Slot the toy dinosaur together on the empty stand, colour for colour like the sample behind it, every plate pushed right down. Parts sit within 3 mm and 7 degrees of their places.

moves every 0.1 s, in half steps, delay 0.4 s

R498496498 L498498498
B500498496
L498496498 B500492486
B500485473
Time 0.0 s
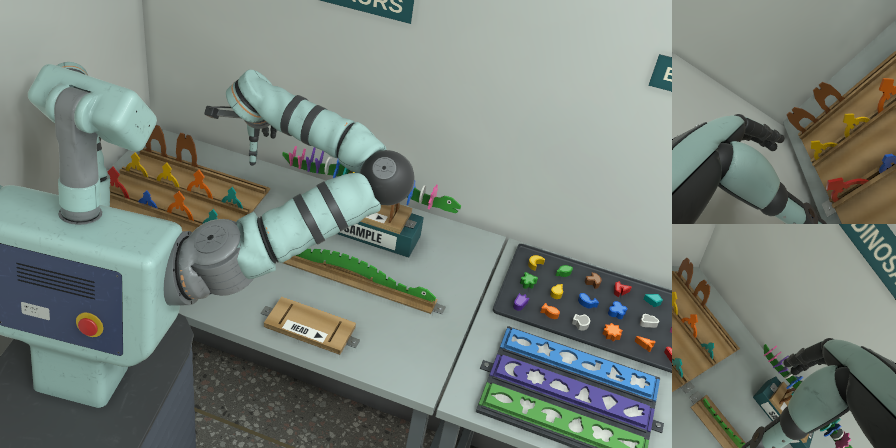C540 R477753612500600500526500597080t513490603i518589604m503590605e532719547 L390784659500600500474500403081t513510603i518411604m503410605e392800598

B500478460
B499472449
B498467440
B498463433
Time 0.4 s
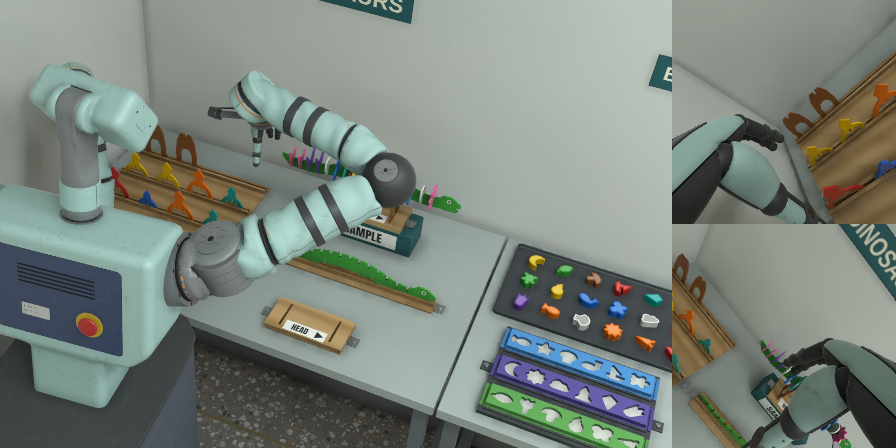C540 R481753610500600500528500596080t513490603i518589604m503590605e534719544 L395784660500600500471500404081t513510603i518411604m503410605e395800598

B498461429
B498460427
B498461429
B498463433
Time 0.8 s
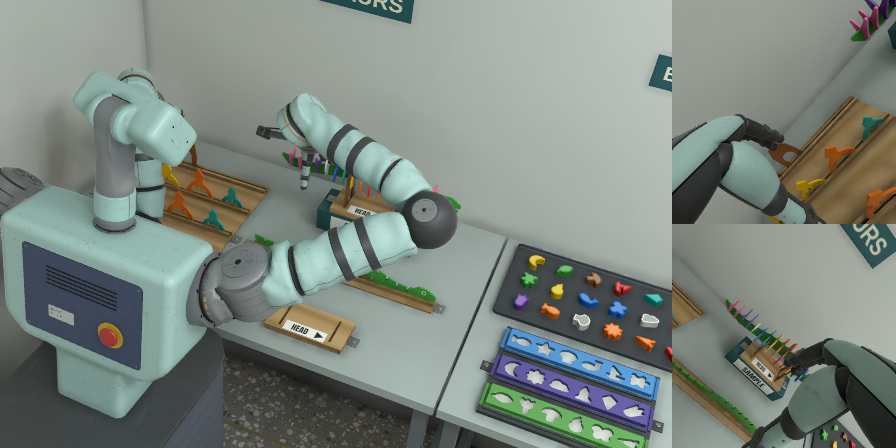C540 R508753592500600500544500590080t513490603i518589604m503590605e547719520 L432784655500600500456500410081t513510603i518411604m503410605e418799595

B498467439
R492496501 B499472448
B499478459
B500484471
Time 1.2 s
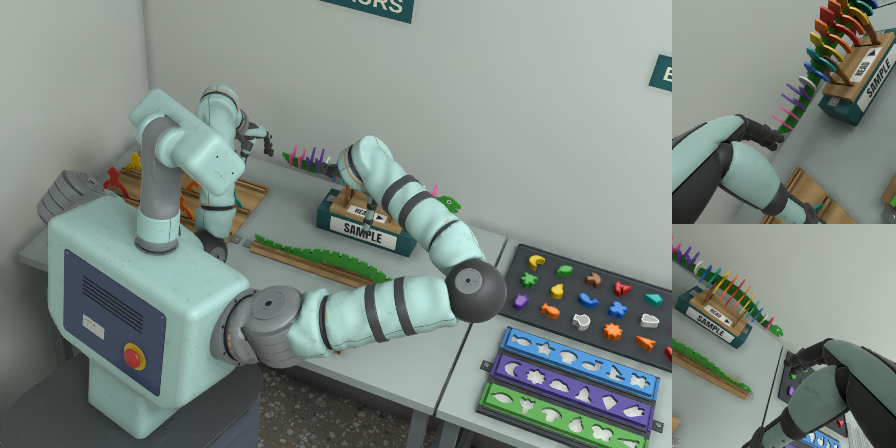C540 R538753560499600500563500578080t513490603i518589604m503590605e560719483 L477784639499600500437500422081t513510603i518411604m503410605e451799584

B500491485
hold
hold
hold
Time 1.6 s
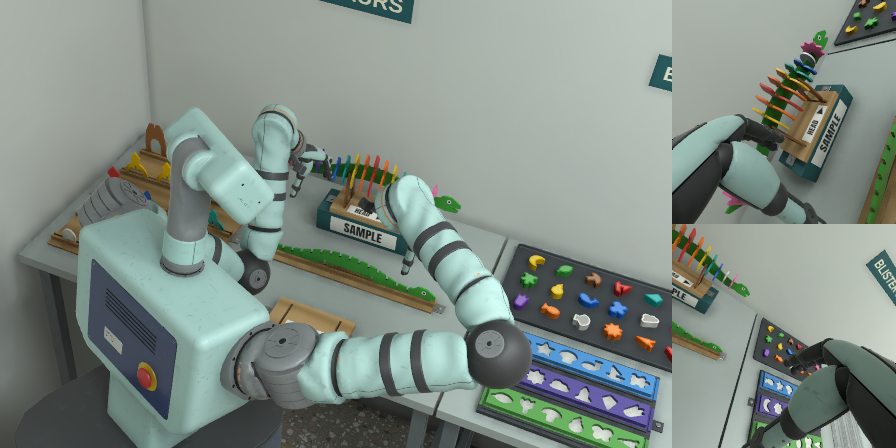C540 R553753536499600500574500568080t513490603i518589604m503590605e564718454 L505784623499600500426500432081t513510603i518411604m503410605e472799572

hold
hold
hold
R498498500 L496492501e493500509
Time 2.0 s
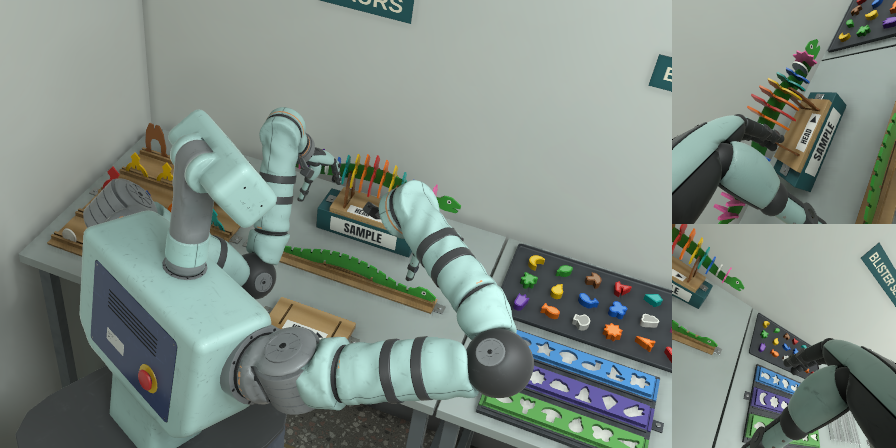C540 R554753534500600500575500567080t513490603i518589604m503590605e564718450 L507784622500600500425500434081t513510603i518411604m503410605e476800569

R496498503e500494502 L494486501e490494513
Re500488500 L496478501e485486512
R496500501e500486500 L496472499e482480515
Re500482500 L496466499e474476518
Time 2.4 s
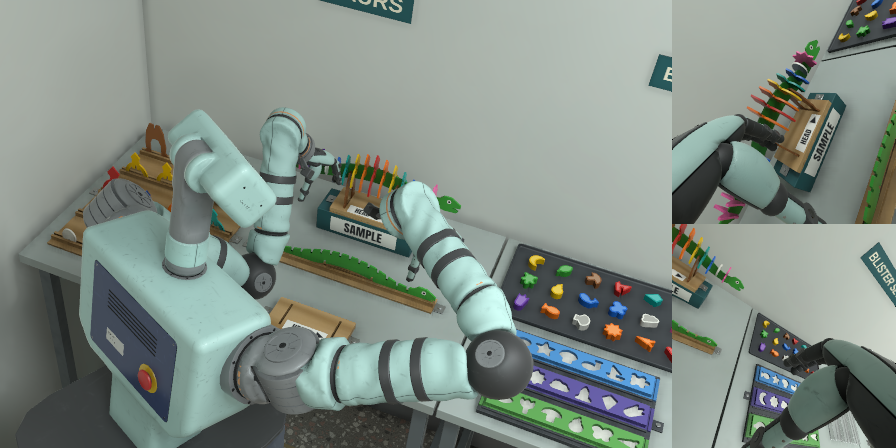C540 R555753534500600500575500567080t513490603i518589604m503590605e564719449 L508784621500600500425500434081t513510603i518411604m503410605e476799569

Re500478500 L496464499e471474522
Re498476500 L498462498e469470524
Re498476500 L496462501e467468527
Re498474500 L496458503500500498500e466466529
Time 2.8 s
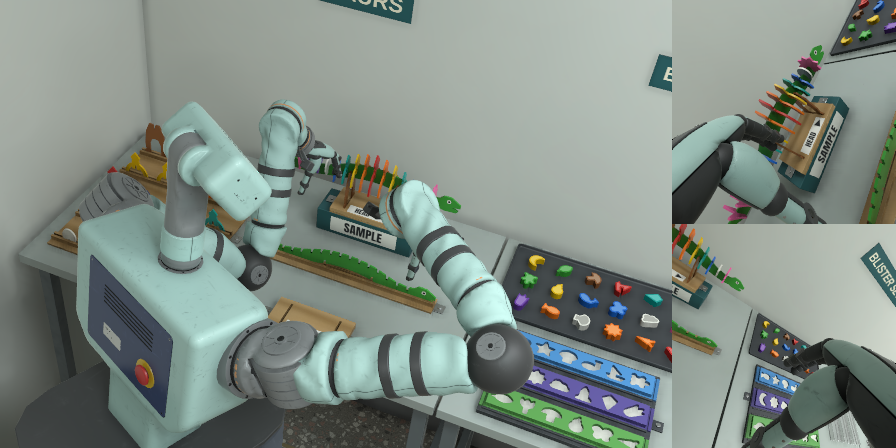C540 R555753534500600500575500567080t513490603i518589604m503590605e564716449 L507779621499600500425500433081t513510603i518411604m503410605e474796571

Re500476500 L496460501e464466531
R496498499e500478502 L498462500e462466531
Re500478502 L498464500e464466533
Re500482502 L496468499e469468526
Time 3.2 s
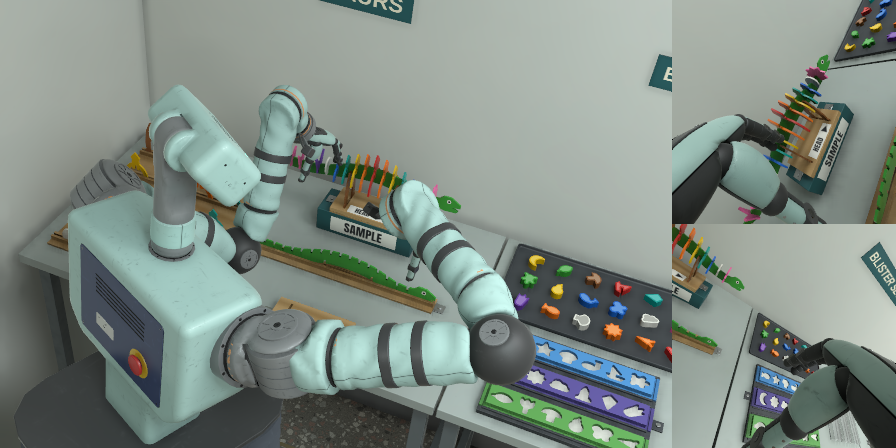C540 R555753534500600500575500567080t513490603i518589604m503590605e564710448 L507770621499600501425500433081t513510603i518411604m503410605e468789575

R498496500e500486502 L496474501e480472517
Re500488502 L498476500500500500500e489476510
L498484500e493484507
Le495492505
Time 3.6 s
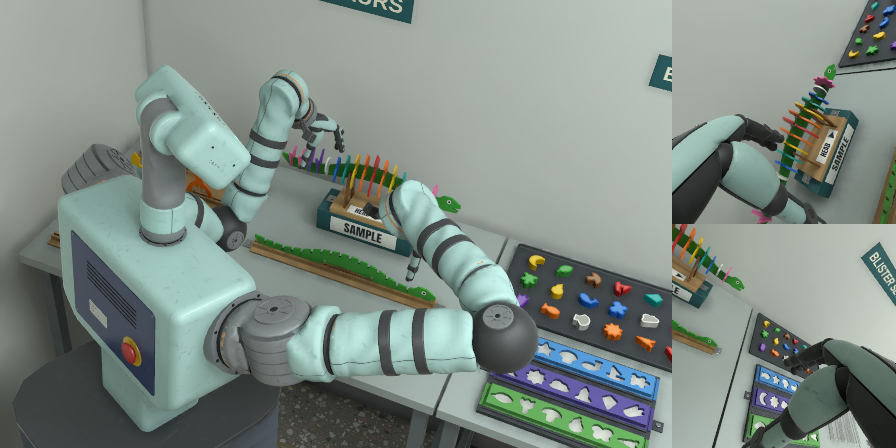C540 R554753534500600500575500567080t513490603i518589604m503590605e563705448 L507763621500600500425500433081t513510603i518411604m503410605e461781581

hold
hold
R496496499502500500500 L496496501m500501500
R500498498508498503500 L487500510t500494501i500506501m500506500e484502518
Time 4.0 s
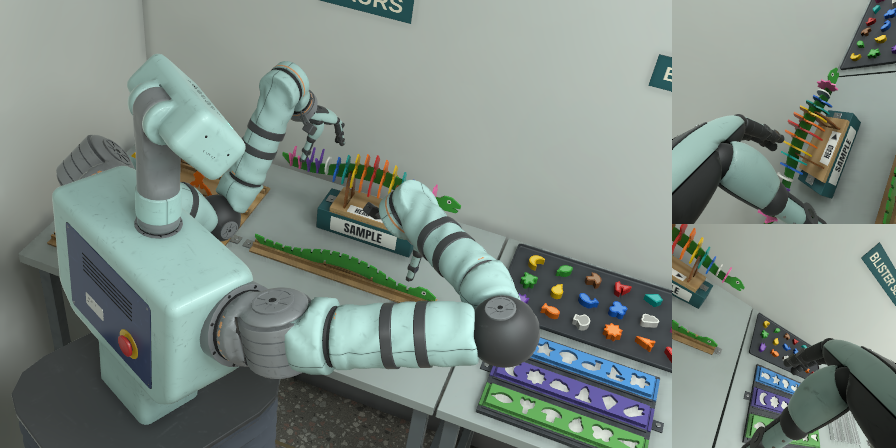C540 R554753534500600500575500567080t513490603i518589604m503590605e563702448 L508759621499600500425500433081t513510603i518411604m503410605e458776583

R504504497517496504500 L474506520500496500500t500489501i500511501m500512500e462506535
R508510497525494505500 L460514534500494500500t500489501i500512501m500512500e438510551
R512514496529492506500 L448524547500492498500t500488500i500511500m500512500e426514550
R514516498531488508500 L437530557500490498500t500489500i500511500m500512500e426516538
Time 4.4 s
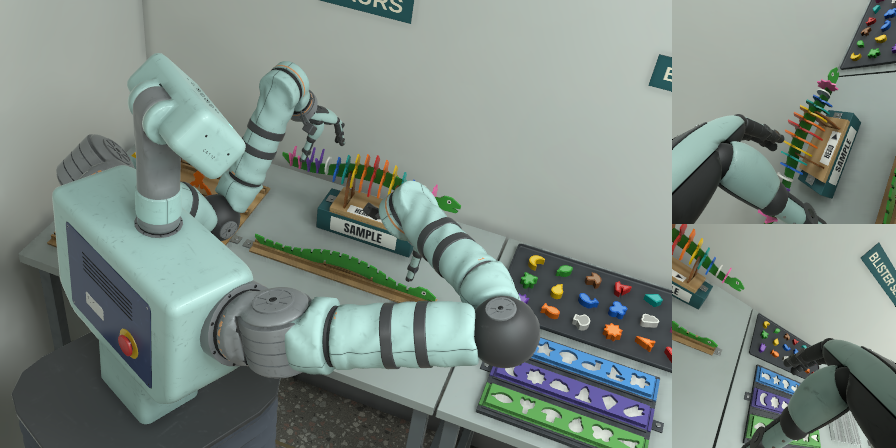C540 R554753534499600501574500567080t513490603i518589604m503590605e563702448 L507759622500600500425500433081t513510603i518411604m503411605e457776583

R514518498533486506500 L428532564500488500500t500488500i500511500m500512500
R516522498533484504500 L426534568500488500500t500487500i500511500m500512500
R516524498531482502500 L426536568500488500500t500489500i500512500m500512500
R518526498526478501500 L426536568500488500500t500490500i500511500m500511500
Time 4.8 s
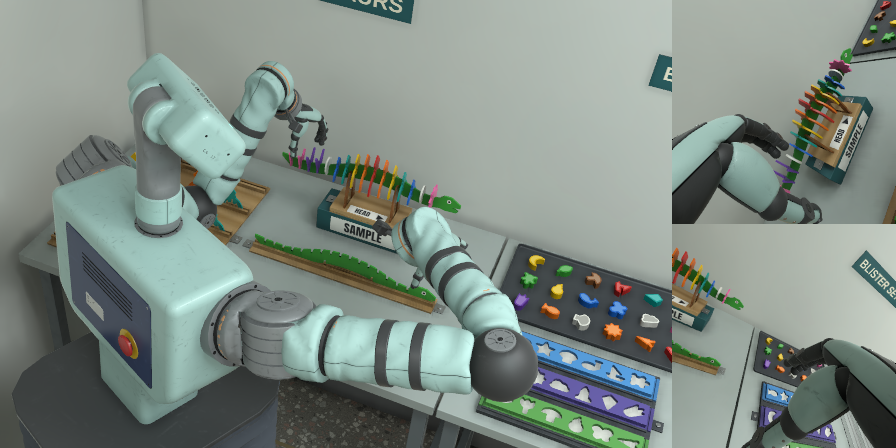C540 R557757534494598520571490570080t513490603i518589604m503590605e562707439 L498764631500600500429500429059t513497605i518426606m504425605e445778592

R518530500524476501500 L428536568500488500500t500492500i500506500m500505500
R518532502522472499500 L428536568500488500500t500497500i500504500m500504500
R518532502518468496500 L428536568500488500500t500499500m500501500
R518534502512468496500 L428536568502488500500t500494498i500506498m500504499
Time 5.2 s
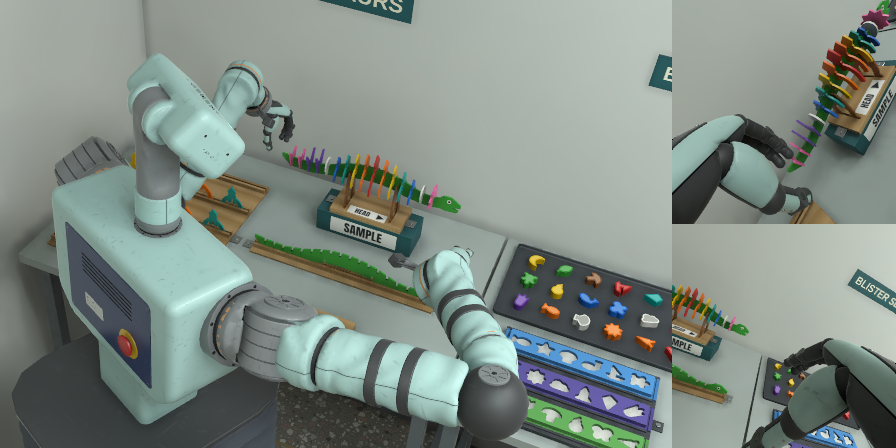C540 R561762535487590541562475575080t513490603i518589604m503590605e558712428 L482773646500600500436500423031t513483605i518440606m504440605e429781597

R521532503510468497500 L426536566502488500500t500498500i500501500m500501500
R521528505503466496500 L426536566500488500500
R518528502497464494500 L428538568500488500500
R516530500493466495500 L430538566502488500500i500499500m500499500
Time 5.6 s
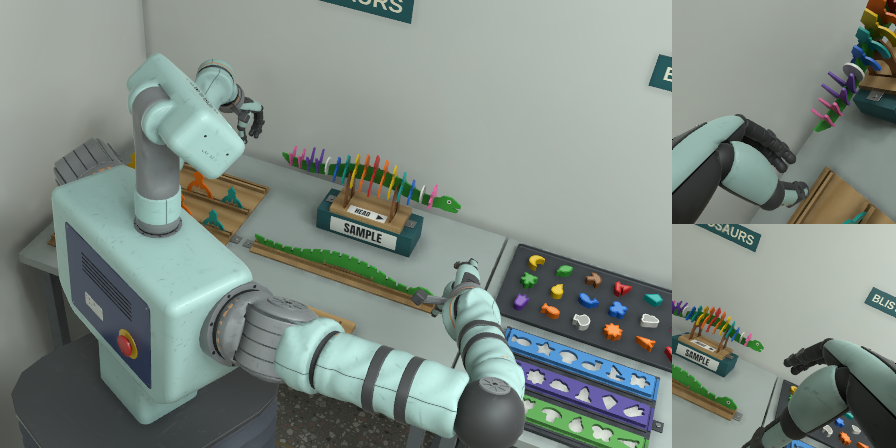C540 R565770535477584550544463582080t513490603i518589604m503590605e558716426 L466782661500600499443499418021t513478605i518445606m504445605e416782599

R514530500492466497500 L430536564502488500500
R512528502488466498500 L432536562502488500500
R512526502486468498500 L439536557502490500500
R513524504486470498500 L448530549500492500500
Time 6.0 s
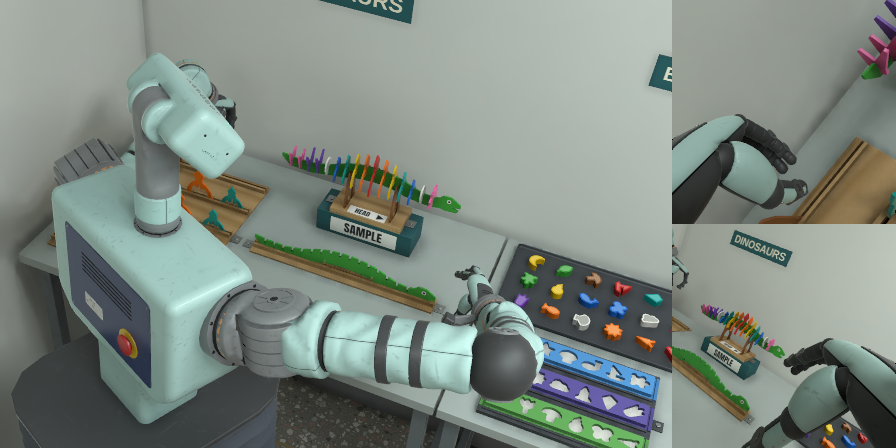C540 R570777536468584544520460590080t513490603i518589604m503590605e562708439 L451791677500600499451499413018t513476605i518446606m504446605e406780601

R512524502484470500500 L459524538500492500500
R510520503484472500500 L473518524
R508516503486476500500 L483512512502498500500
R506512501488482502500 L493504505502498500500
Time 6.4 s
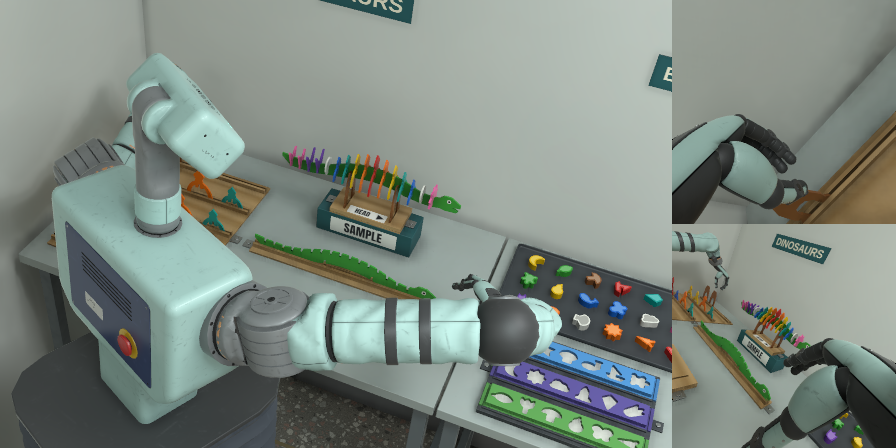C540 R573785537459588524492470595080t513490603i518589604m503590605e566708457 L435800692501600499458499409019t513476605i518445605m504445605e400775605

R504510499490486501500
R502504498496492499500
hold
R498496498500500500500
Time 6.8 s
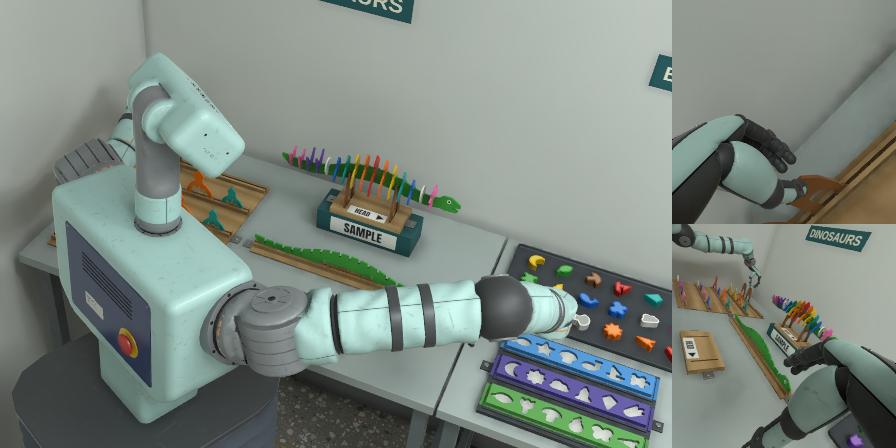C540 R575789537456589508476480595080t513490603i518589604m503590605e566711467 L431804696501600499461500408019t513476605i518445605m504445605e399774606

hold
hold
hold
hold
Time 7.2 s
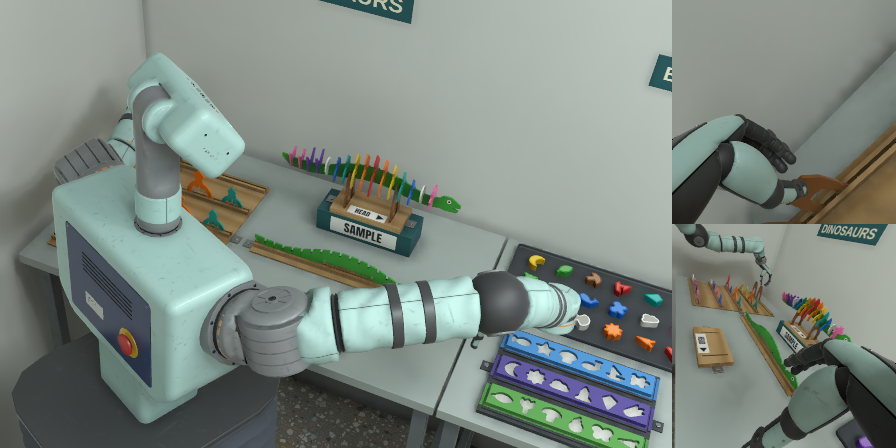C540 R576790537455589503471483594080t513490603i518589604m503590605e566712471 L431804696501600500461500408019t513476605i518445605m504445605e400774606

hold
R499496496 L499492496
L499492494
hold
R497496496
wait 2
